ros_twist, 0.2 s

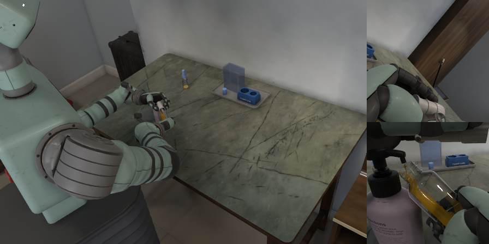R 440 229 46, 22 73 -64, 96 -26 3, 0, tips -6 14 97, 17 29 65, 5 24 60. L 423 191 164, -28 -96 -3, -96 28 0, 14, tips 13 -25 104, 18 -51 105, 4 -53 105. Base. Camera -11 -693 887, 39 66 -64, 79 -60 -14

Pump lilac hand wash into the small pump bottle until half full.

right_twist: {linear: {x: 0.000, y: 0.000, z: 0.000}, angular: {x: 0.00, y: 0.00, z: 0.00}}
right_gripper: {position: 0.002}
right_thumb: {thumb_x: 0.000, thumb_y: 0.000, thumb_z: 0.000}
right_index: {index_x: 0.000, index_y: 0.000, index_z: 0.000}
right_middle: {middle_x: 0.000, middle_y: 0.000, middle_z: 0.000}
left_twist: {linear: {x: 0.000, y: -0.001, z: -0.017}, angular: {x: 0.00, y: 0.00, z: 0.00}}
left_gripper: {position: 0.000}
left_thumb: {thumb_x: 0.000, thumb_y: 0.000, thumb_z: 0.000}
left_index: {index_x: 0.000, index_y: 0.000, index_z: 0.000}
left_middle: {middle_x: 0.000, middle_y: 0.000, middle_z: 0.000}
cmd_vel: {linear: {x: 0.000, y: 0.000}, angular: {z: 0.00}}
